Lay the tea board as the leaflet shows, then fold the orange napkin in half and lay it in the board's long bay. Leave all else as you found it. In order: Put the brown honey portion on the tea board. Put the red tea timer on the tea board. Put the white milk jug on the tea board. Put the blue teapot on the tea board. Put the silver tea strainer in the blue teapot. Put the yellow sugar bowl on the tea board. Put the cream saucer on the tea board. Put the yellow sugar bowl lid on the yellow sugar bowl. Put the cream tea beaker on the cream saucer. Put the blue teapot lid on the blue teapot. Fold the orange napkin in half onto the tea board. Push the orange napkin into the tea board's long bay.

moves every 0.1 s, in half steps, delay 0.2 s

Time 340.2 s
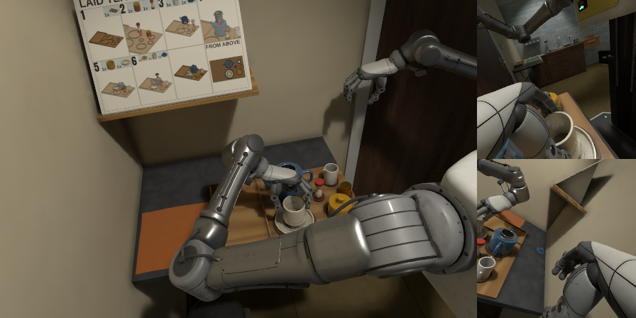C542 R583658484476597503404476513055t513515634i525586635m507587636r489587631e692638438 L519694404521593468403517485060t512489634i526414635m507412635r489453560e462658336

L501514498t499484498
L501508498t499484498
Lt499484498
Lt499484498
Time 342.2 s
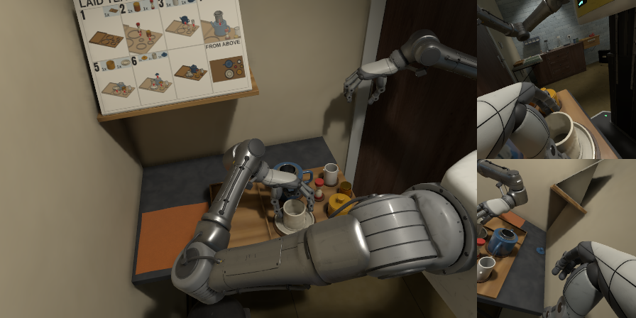C542 R583658484476597503404476513055t513515634i525586635m507587636r489587631e692638438 L519696404521593468403517485075t511495634i526404636m507404636r489457569e462658336

L464470501510506495500t500498500i500503500m500503500r500500501
L444474505515508492500t501495500i500507500m500507500
L429480513520506492500t501492500i500510500m500510500
L422488521521502494500t502490500i500511500m500511500
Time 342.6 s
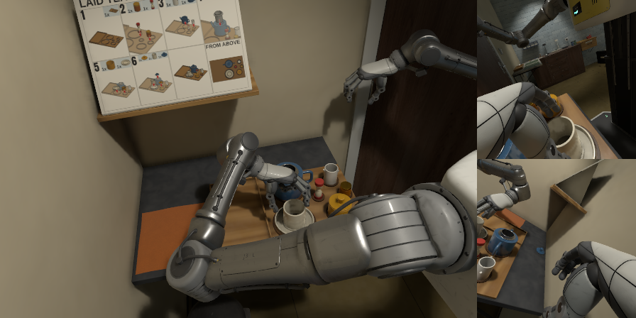C542 R583658484476597503404475513055t513515634i525586635m507587636r489587631e692638438 L513690405522594473403521491072t511493634i526405636m507405636r489457571e460655334

L418496532521494499500t502490500i500511500m500511500
L418502545523486501500t502490500i500507500m500506500
L421506554522482505500t501491500i500505500m500506500
L430512566520478509500t500497500i500504500
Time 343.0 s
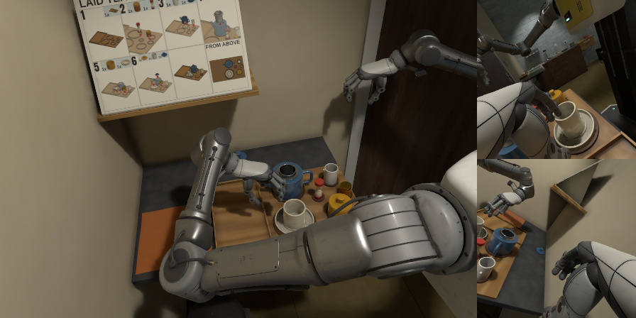C542 R583658484476597503404476513055t513515634i525586635m507587636r489587631e692638438 L495688412526596489404526493047t513482634i526419636m507419636r489457571e459652332

L440516575520474511500t500497500
L451518585520472515500t500497499i500503499m500503499r500500499
L461518593518474516500t500499500i500501500m500501500r499500500
L472518598517474518500t500499500r500500501e516504556
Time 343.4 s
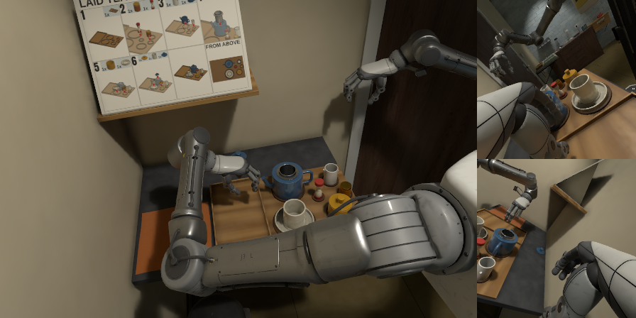C542 R582658484476597503404476513055t513515634i525586635m507587636r489587631e692638438 L480691427522597508405523480036t514476634i526424636m507423636r489457571e460654338

L482518601515476519500i500499500m500499500r500500501
L493514605515478519500
L503508608513482519500
L509504608512484521500
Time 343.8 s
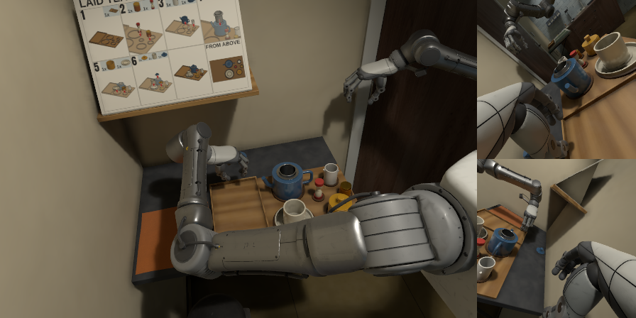C542 R582658484476597503404476513055t513515634i525586635m507587636r489587631e692638438 L473696449508598521407515465034t514475634i526424635m507424635r489457572e464654351

L514502606510486520500
L519500603509488518500
L519498590507490517500
L516496568506494515500
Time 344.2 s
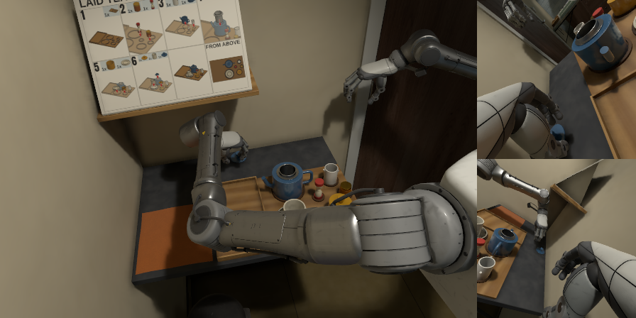C542 R583658484476597503404476513055t513515634i525586635m507587636r489587631e692638438 L473698473493596527410506456035t514475634i526424635m507424635r489457572e473653368

L512494540505496510500
L508494515
hold
hold
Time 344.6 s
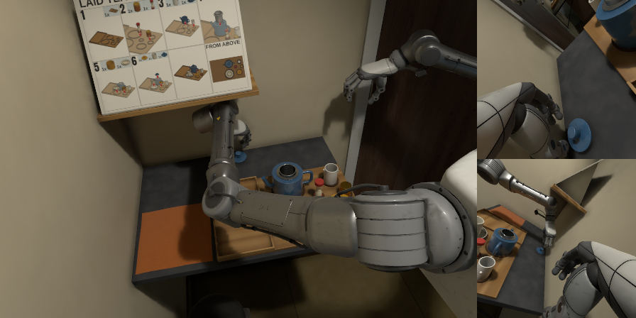C542 R583658484476597503404476513055t513515634i525586635m507587636r489587631e692638438 L476697486484594529412500452035t514475634i526424635m507424635r489457572e477651376

hold
hold
hold
L504498499
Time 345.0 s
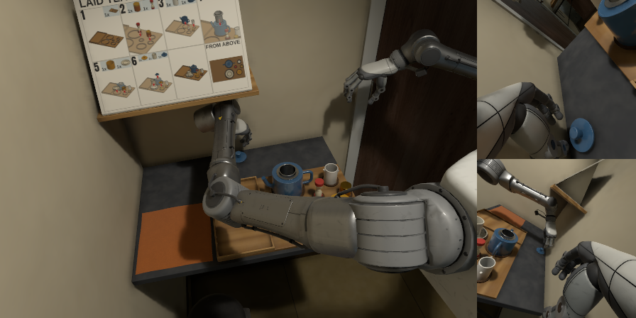C542 R583658484476597503404476513055t513515634i525586635m507587636r489587631e692638438 L476697486483594530412500452035t514475634i526424635m507424635r489457572e477651376

hold
hold
hold
L499516496
L500534494
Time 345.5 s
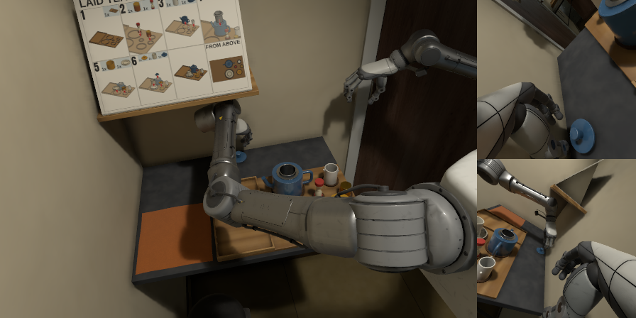C542 R583658484476597503404475513055t513515634i525586635m507587636r489587631e692638438 L476697486483594530412500452035t514475634i526424635m507424635r489457572e478651376

L502540494
L501534496t500498500i500501500m500502500
L501524496t500499500m500501500
L501516496t500495499m500502499r500500499
